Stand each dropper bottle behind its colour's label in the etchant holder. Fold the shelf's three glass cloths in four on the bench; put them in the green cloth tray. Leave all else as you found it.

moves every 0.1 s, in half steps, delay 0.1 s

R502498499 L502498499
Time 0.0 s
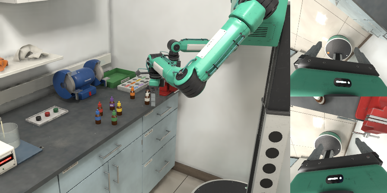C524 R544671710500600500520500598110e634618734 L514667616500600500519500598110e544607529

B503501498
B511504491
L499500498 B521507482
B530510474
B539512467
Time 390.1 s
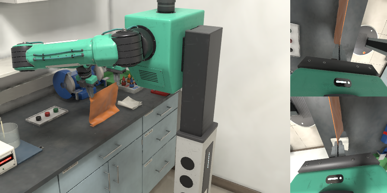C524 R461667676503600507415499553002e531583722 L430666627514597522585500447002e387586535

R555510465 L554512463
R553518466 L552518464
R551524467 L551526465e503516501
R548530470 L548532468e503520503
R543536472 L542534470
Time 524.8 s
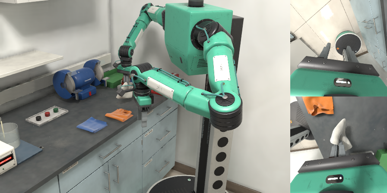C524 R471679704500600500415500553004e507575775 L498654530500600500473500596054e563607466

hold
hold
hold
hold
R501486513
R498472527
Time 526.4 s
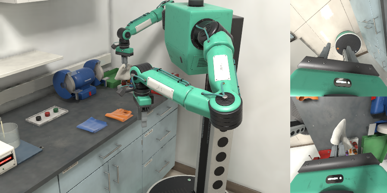C524 R466657734500600500415500553004e541570779 L498654530500600500473500596054e563607466

R486494585503500503500e527502498
R486498585503500503500e516500498
R486498585503500503500e514500499
R487498587503500503500e513502499
R486500585504500505500
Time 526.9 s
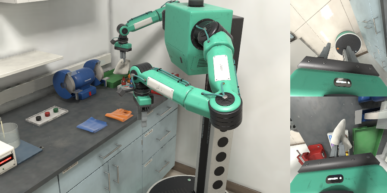C524 R462656757497600502415497553004e549571779 L497654530500600500473500596054e563607466

R486500585
R487498587501500504500
R486498585501500504500e496506501
R486498585503500503500e492510501
R486498585503500503500e486506501
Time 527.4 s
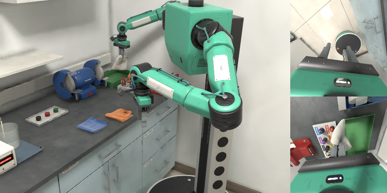C524 R458656782494600503415493553004e549571779 L497654530500600500473500596054e563607466

R486498585504500505500e484502504
R486498585e477506501
R487498587503502503500e475506501
R486498585504500505500e468508502
R486500583e466508501
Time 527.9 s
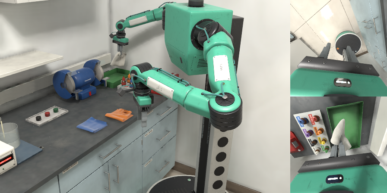C524 R453656806491599505416490553004e543573779 L497654530500600500473500596054e563607466

R486504579503500503500
R487512565503502503500
R486518551503500503500
R486522540503500503500
R487524533
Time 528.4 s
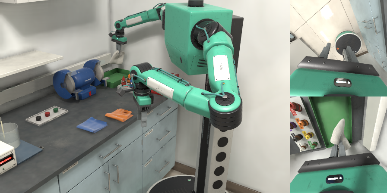C524 R449659826488599507416486553004e532575779 L497654530500600500473500596054e563607466

R487528531501500504500
R486528529501500504500
R489522522
R495514515503500501500
R500504506
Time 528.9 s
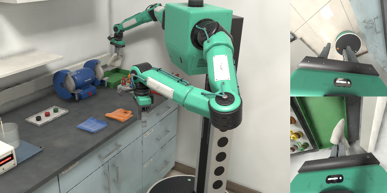C524 R444667835486599508416484553004e519575778 L497654530500600500473500596054e563607466

R503498501
hold
hold
R503496497501500502500
hold
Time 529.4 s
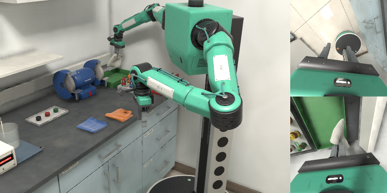C524 R444668836486599509416483552004e517575777 L498654530500600500473500596054e563607466

hold
hold
R502498499
hold
R500502500
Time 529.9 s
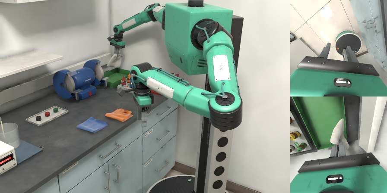C524 R444668836485598509417483552004e518575777 L497654530500600500473500596054e563607466

R497508503
R496516506
R496522510501500502500
R494526511
R495526509503500501500
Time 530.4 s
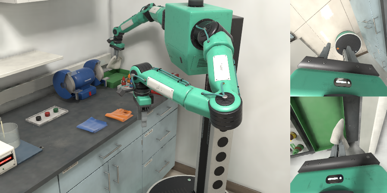C524 R442673838484598509417482552004e512575776 L497654530500600500473500596054e563607466

R497526503e463508487
R502524499e470514488
R504524499e477518490
R506526498e483522490
R507526497
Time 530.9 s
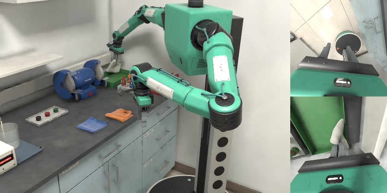C524 R441681839484598510417481552004e502578773 L497654530500600500473500596054e563607466

R510526494
R512524491498500501500
R515522490497500499500
R517520489499500496500
R519520488e505512502
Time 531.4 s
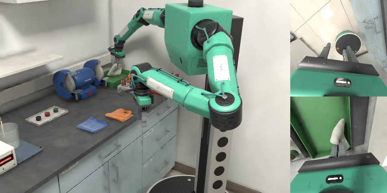C524 R444689837485598509417482552004e500582771 L497654530500600500473500596054e563607466

R519520488499500498500
R520518490499500498500
R517518489497500497500
R517520489
R515520490499500498500
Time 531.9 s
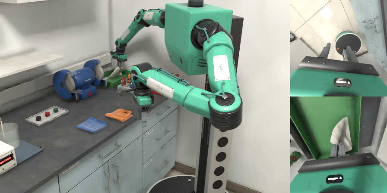C524 R448695835488599507416486552004e500584771 L498654530500600500473500596054e563607466

R515520490499500496500
R513518490e501516497
R514518492499500498500e504516499
R517518493499502498500e499516498
R512518491499502498500e495518498
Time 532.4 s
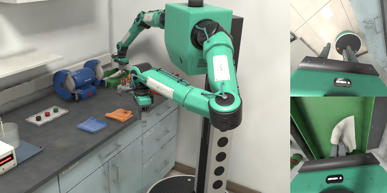C524 R452701832490599506416488553004e500587771 L497654530500600500473500596054e563607466

R512518493499500496500e496522495
R513518490
R512516491499500498500
R509510494499500498500
R507504497
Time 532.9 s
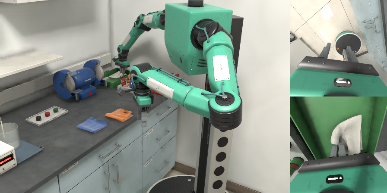C524 R454707831492600505416491553004e500591770 L497654530500600500473500596054e563607466

R504500499
hold
hold
R507498495498500501510
R510498494498500501522
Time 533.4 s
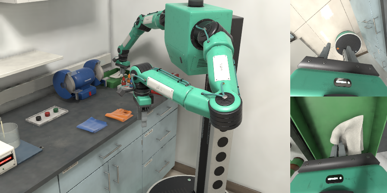C524 R455707830493600505416491553004e500592770 L497654530500600500473500596054e563607466

R512498493
R513496490500500500513e512490508
R514496492e516490507
R514498492500500500510
R512498491
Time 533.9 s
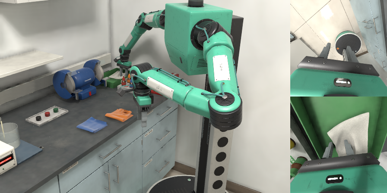C524 R458707829493600504416492553047e503590772 L497654530500600500473500596054e563607466

R510498494
hold
hold
hold
R501482497
R501464497
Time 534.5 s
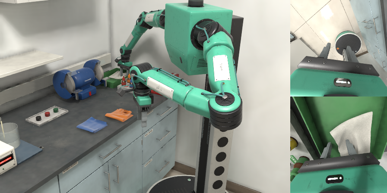C524 R459708828493600504416492553048e504588772 L497654530500600500473500596054e563607466

R501446497
R500436496
R500430496
R499430496
R499432496
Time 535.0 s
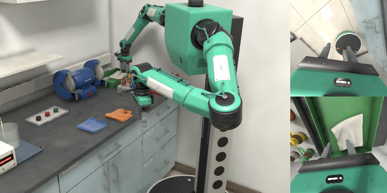C524 R459694827493600504416491553048e509575775 L498654530500600500473500596054e563607466

R500436494
R501442487500500500500
R500450474
R502460450
R504470429499498498500
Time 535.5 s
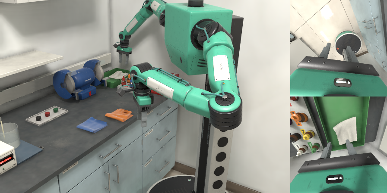C524 R458677824493600505416491553048e516561776 L497654530500600500473500596054e563607466

R506480412499500496500
R507490403497500497500
R505494399e511472496
R506494401497500499500
R508492400499500496500
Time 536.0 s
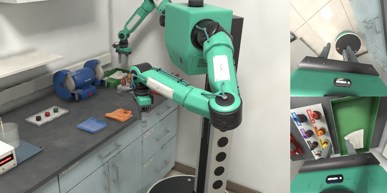C524 R459673800495600503415494553048e521549775 L497654530500600500473500596054e563607466

R508492400499500496500
R505492399497500497500
R505494399497500497500
R506494401497500497500
R506494401
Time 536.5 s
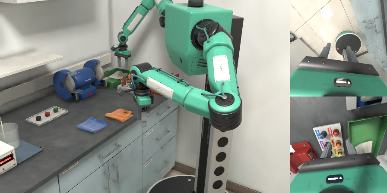C524 R460672772498600502415497553048e519544774 L497654530500600500473500596054e563607466

R503494400497500499500
R501498400497500497500
R498500402
R494502403
R489504403
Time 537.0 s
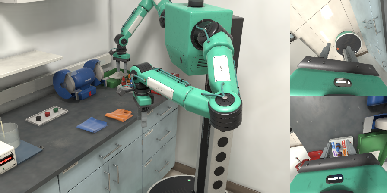C524 R461671745500600500415500553048e516547774 L497654530500600500473500596054e563607466

R486506405501502502500
R484508405
R483508403
R481510404501500502500
R481510404
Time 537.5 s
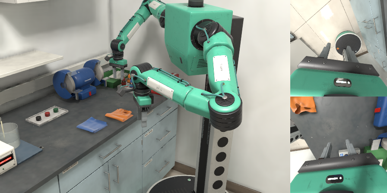C524 R456674718499600500416499554048e509567775 L497654530500600500473500596054e563607466

R481510404
R482510406501502502497
R482510406e451602457
R481510404501500502500
R481510404
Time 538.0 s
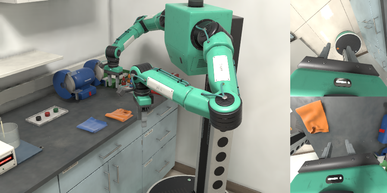C524 R451677691498600501416498555045e497597768 L497654530500600500473500596054e563607466

R483510403501500502500
R481510404
R482510406501502502500
R482510406
R481510404
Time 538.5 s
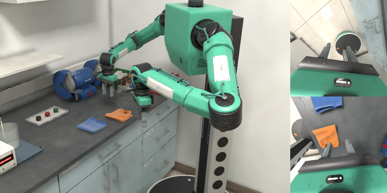C524 R445680664497600502417496555045e483620748 L497654530500600500473500596054e563607466

R481510404501500502500
R482510406
R483518414
R485526424499502503500
R487534441
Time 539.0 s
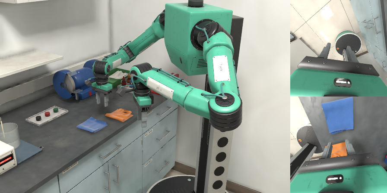C524 R440684638497600503417495556045e473634724 L497654530500600500473500596054e563607466

R490540454
R490546463
R492550469
R495540476
R496526484
